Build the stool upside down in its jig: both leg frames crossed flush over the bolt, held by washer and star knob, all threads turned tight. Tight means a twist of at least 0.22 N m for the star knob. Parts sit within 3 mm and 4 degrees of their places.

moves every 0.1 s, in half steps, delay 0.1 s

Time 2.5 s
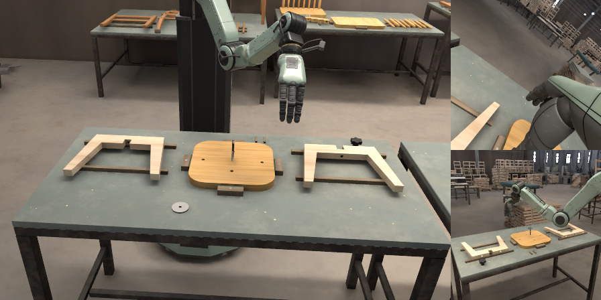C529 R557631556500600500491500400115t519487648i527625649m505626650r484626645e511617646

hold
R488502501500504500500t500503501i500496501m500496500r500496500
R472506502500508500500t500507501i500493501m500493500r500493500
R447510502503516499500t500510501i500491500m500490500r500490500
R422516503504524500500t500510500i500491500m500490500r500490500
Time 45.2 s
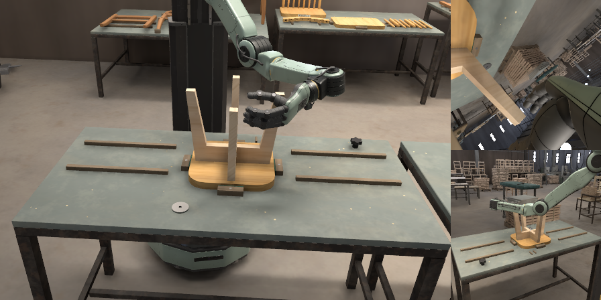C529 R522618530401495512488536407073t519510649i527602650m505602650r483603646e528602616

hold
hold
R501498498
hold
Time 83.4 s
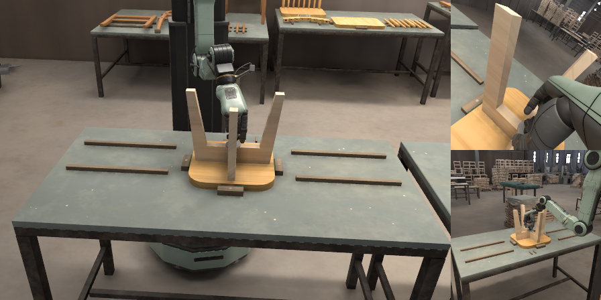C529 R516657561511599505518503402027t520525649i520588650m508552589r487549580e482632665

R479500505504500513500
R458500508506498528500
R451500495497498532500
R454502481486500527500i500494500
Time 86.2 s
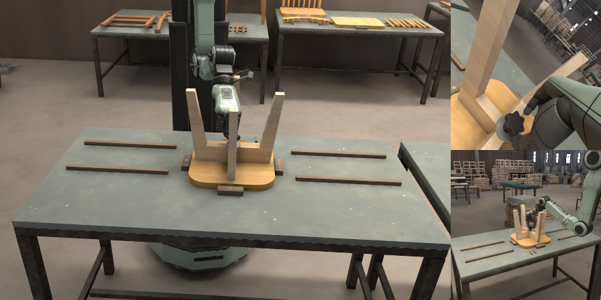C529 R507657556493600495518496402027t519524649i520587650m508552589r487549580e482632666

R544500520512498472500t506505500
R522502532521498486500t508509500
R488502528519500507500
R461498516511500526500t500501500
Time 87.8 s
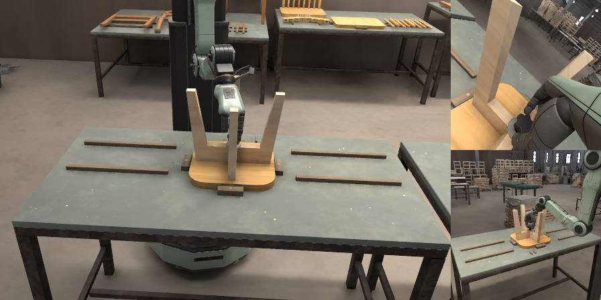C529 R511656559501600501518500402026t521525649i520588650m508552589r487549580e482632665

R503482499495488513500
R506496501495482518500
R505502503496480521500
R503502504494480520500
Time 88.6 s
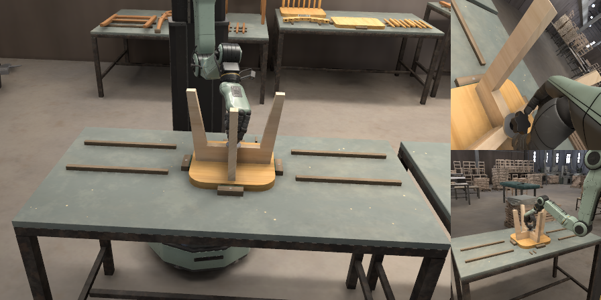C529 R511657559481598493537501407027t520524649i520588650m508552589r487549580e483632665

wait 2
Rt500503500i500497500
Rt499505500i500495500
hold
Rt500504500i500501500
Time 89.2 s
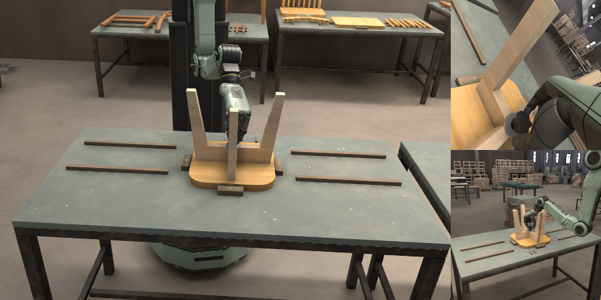C529 R511657559481598493537501407025t520525649i520587650m508552589r487549580e483632666

Rt501505499i501493499
Rt502517496i503481496m500500497r500500497
Rt502527492i504470491m500499496r500500496
Rt503530491i505468490m500500496
Rt503531491i505468490m500500496r500500497
Rm500500496r500500497
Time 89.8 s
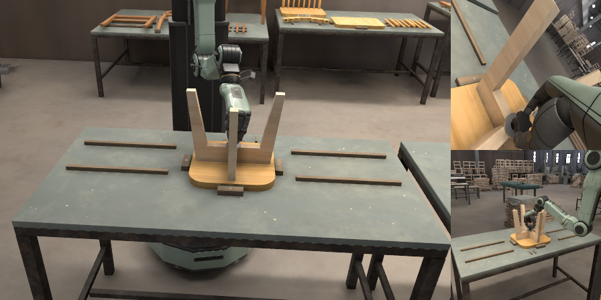C529 R511657559481598493537501407019t519530648i520584650m508552586r487549576e483632666

Rt504530490m500500496r500500497
Rm500500496r500501497
hold
R498500499499508497500m500500496r500501497
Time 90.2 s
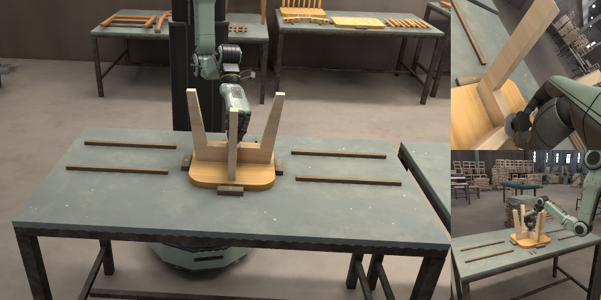C529 R511657559481598493537501407019t519530648i520584650m508552581r487549573e483632666

R499498497500524496500
R499498497501534494500m500501498r500501497
R497498496502536492500
R496498498502536492500
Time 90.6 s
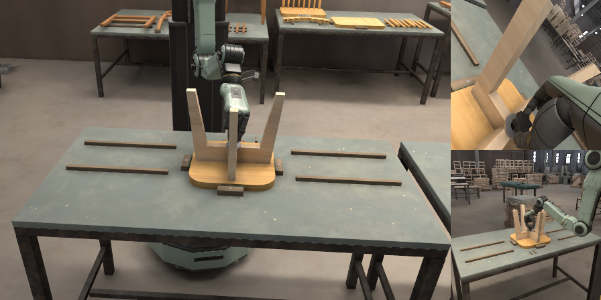C529 R511657559484599496523500403020t518529648i520584650m508553577r486550569e483632665

R496498498502536492500
R496498498500536491500
R496498500500536491500t508532490i504470490m500501499r500501499
R496498500500536491500
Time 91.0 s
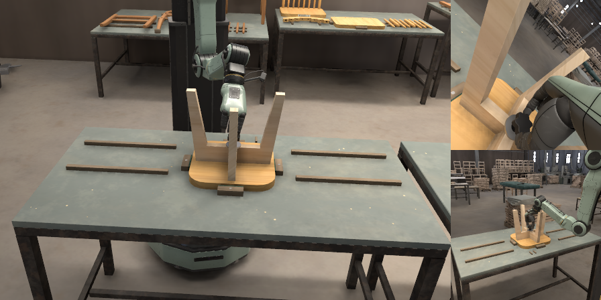C529 R511657559490600500497500400020t515529648i520583650m508553576r486551568e484632664

R496498500499536493500
R496498500498532495500t511532490
R496498500500524496500
R496498500500516496500
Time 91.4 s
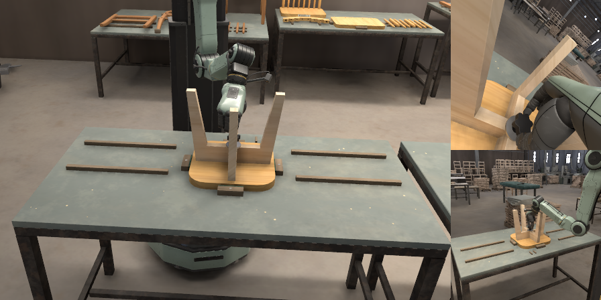C529 R511657559496600501473500404021t514528648i520583650m508554575r486552567e485631663

R497498501499514497500
R497498501499514497500t514533490i504472491
R500498500499514497500
R501498498499520497500
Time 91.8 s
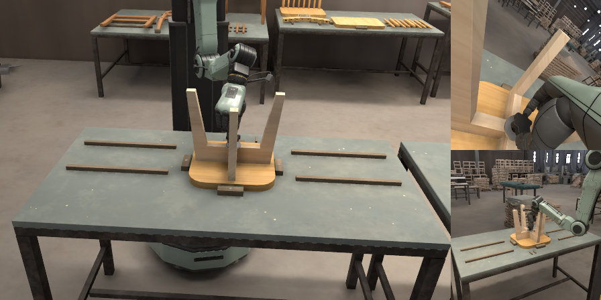C529 R510657559499600500464500407021t515528648i520582650m508554575r486552567e486631662

R503498499496528494500t513534489
R504500497496534491500t513533490
R504498497496536491500
R504498497495536493500t517532490i504475492
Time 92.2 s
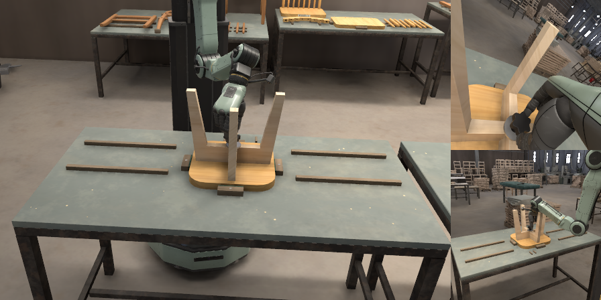C529 R510657560503600498447500415019t513529648i520580649m508554575r486552567e486631661

R505498496495536493500
R505498496496532494500t520532490
R506498496497522496500
R507498495496516498500t523532490i503477492
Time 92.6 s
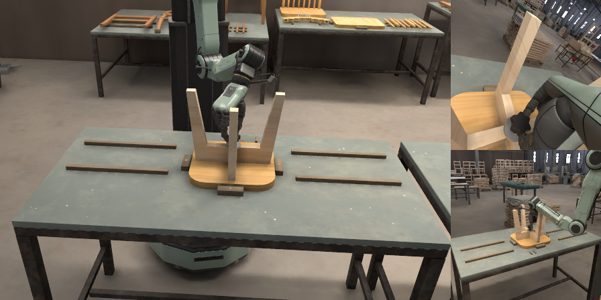C529 R509657560506600493428500431017t509530647i521579649m508554575r486552567e488631659

R507498495497514496500
R507498495497514496500t525532490
R505498494497514496500
R506498492497514496500
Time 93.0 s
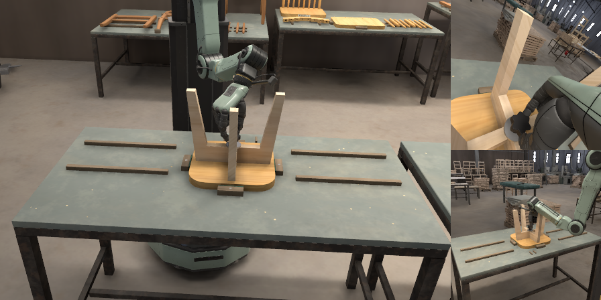C529 R509657560507599491422500438017t510531647i521579649m508554575r486552567e489631659

R508498493496516498500
R508498493496516498500
R506498492497514496500
R506498492497514496500
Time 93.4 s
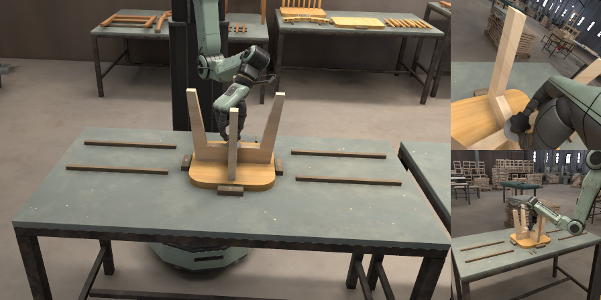C529 R509657560507599488416499445017t509531647i521579649m508554575r486552567e489631658

R501502498500500500500
hold
hold
hold
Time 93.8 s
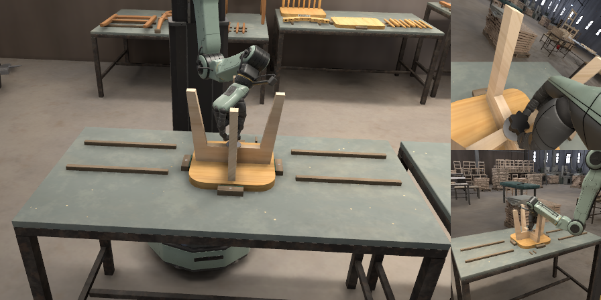C529 R509657561507599488416499445017t512531647i521579649m508554575r486552567e489631659

hold
R505500494t519531491i503478493
R510498489t511515497i501490497
R514496485t500499500i500499500
R514496485501502498500i501500500
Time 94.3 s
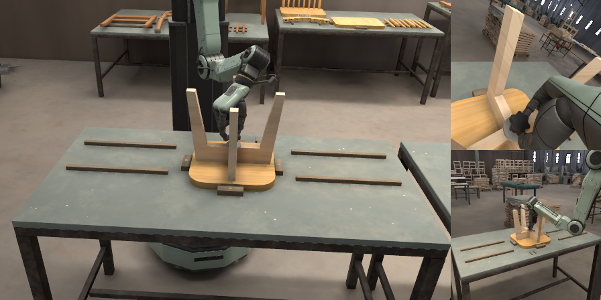C529 R509657560507599488416499446017t510531647i520580649m508554575r486552567e489631658

R510496489i500499500
R505496494t505500500i500499499
R504494497500498500500t504500500i500499499
R501486498502486501500t504496500i500503500m500500501r500499501
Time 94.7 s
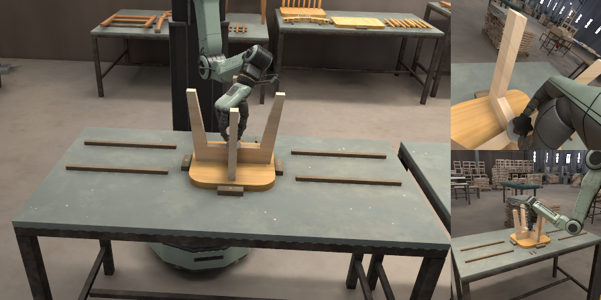C529 R511656559507599488416500446023t510527647i520583649m508554575r486552567e490630656

R501480498505472503500t507495501i500506500m500499506r500498506
R501486498508460506500t508496501i500507500m500498509r500497509
R501496498509452509500t505499501i500504501m500498509r500497508
R501500498508448511500i500500501m500500507r500499506
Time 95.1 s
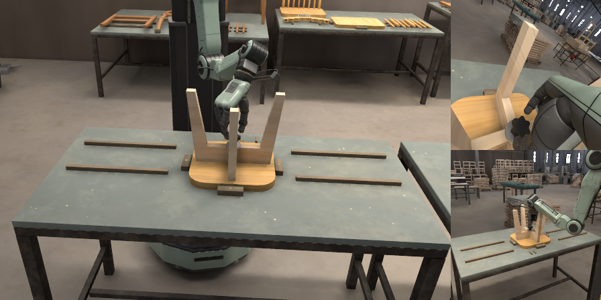C529 R511653559506600494431500428030t518522648i520590649m508552583r487549574e490630657

R503500499508446511500m500501505r500500504
R503500499505448512500
R503500499503448511500
R503500499503448511500
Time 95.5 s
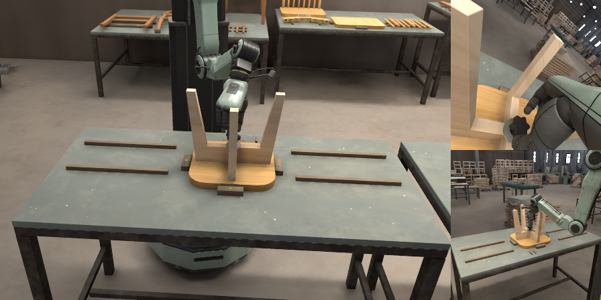C529 R511653559498600501465500406029t519523649i520589650m508553589r487548579e487631659

R502500501503448513500
R502500501500448513500
R502502501498450513500
R501514503500460509500
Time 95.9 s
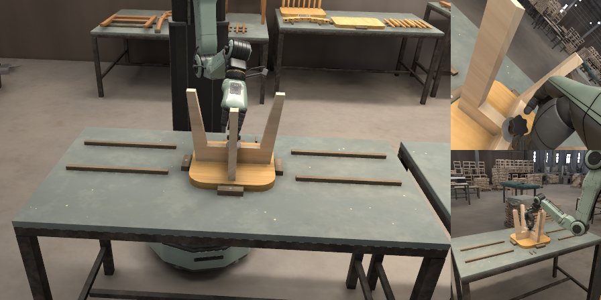C529 R511653558488599499504500400029t519523649i520589650m508553589r487548579e485631662

R501526503499474506500
R502520501499488502500
R500506500500496500500
hold
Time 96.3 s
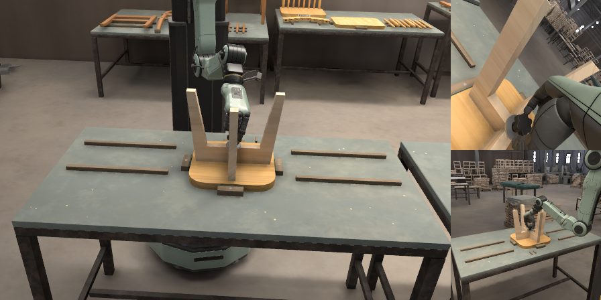C529 R512657559484599497521500402029t519523649i520589650m508553589r487548579e484632665

hold
Rt500502500i499497500
Rt500505500i500494500
Ri500494500
Rt500504500i501493500
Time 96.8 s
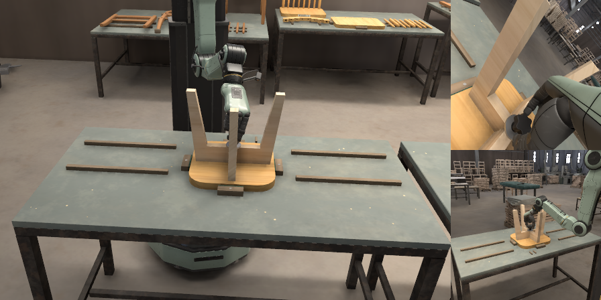C529 R511657559484599497521500402024t519525649i520585650m508553589r487548579e484632665

Rt500499500i500497500
Rt501511498i502488497m500500499r500500499
Rt502523494i503477493m500500496r500500497
Rt503532491i505469489r500500496
Rm500500496r500500496
Rt503532491i506469489m500500496r500500497
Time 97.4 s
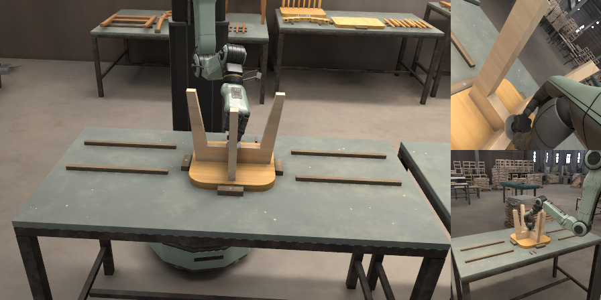C529 R511657559484599497521500402020t520528648i520581650m508553586r487548577e484632665

Rm500500496r500500497
Rm500500496r500501497
hold
R504500500500502500500t501531490m500500496r500501497
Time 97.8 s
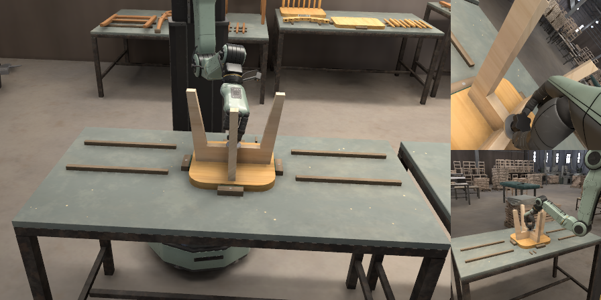C529 R511657559484599497521500402020t521528649i523582650m508553581r487549572e484632665

R504500500500512496500
R503500499502524492500m500501497r500501497
R501500498502532492500
R501500498500534491500
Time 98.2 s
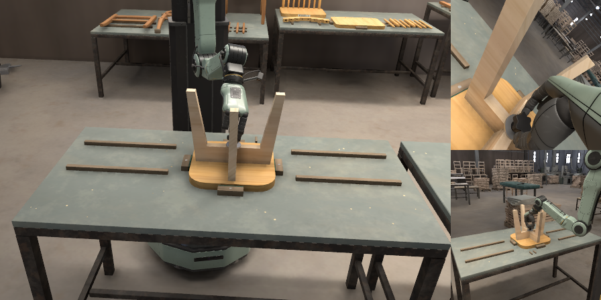C529 R511657559487599499510500401020t518529648i524581650m509553577r486550569e484632664

R501500498500534491500t508531491i501469489r500502499
R500500500500534491500
R498498499499536493500t514531490
R497498501499536493500
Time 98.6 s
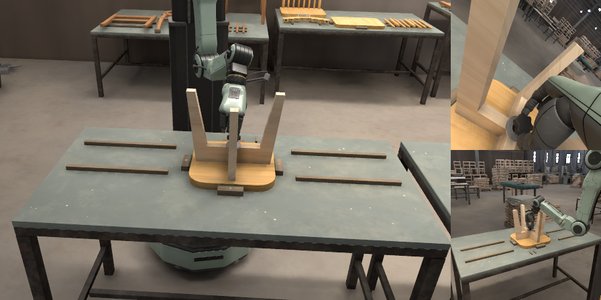C529 R512657558494600501485500401019t511529648i524580650m508554576r486552567e485631663

R496498503499536493500t519531491
R495498504499536493500t522532491i501472490
R495498504498528495500t524532491
R496498503499520497500t525532490
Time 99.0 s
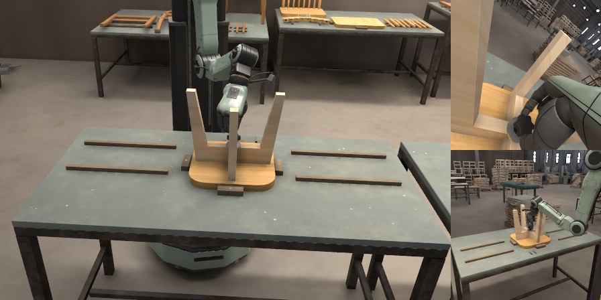C529 R512657558499600500464500407018t507530647i524579650m508554576r486552567e486631661

R496498503501518498500t526532490
R499498502500496500500t527533490i502473490
hold
hold
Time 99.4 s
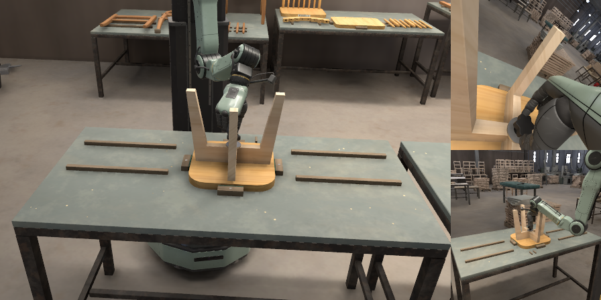C529 R511657558501600499457499410018t508529647i522579650m508554576r486552567e486631661

R500500500
hold
Rt514517497i501486496
R500498500t501500500i501500500
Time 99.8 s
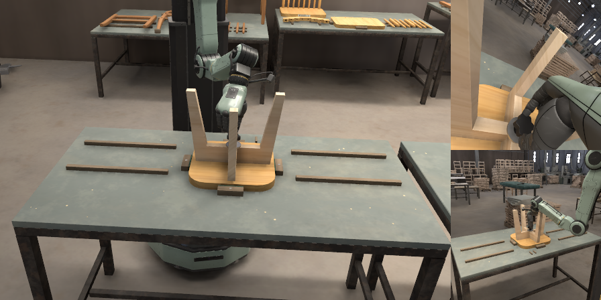C529 R511657558501600499459499409019t509529647i521579650m508554576r486552567e486631661

R500496500t500499500i500501500
hold
R499496502t501500500i499500500
R499496502t501500500i500501500
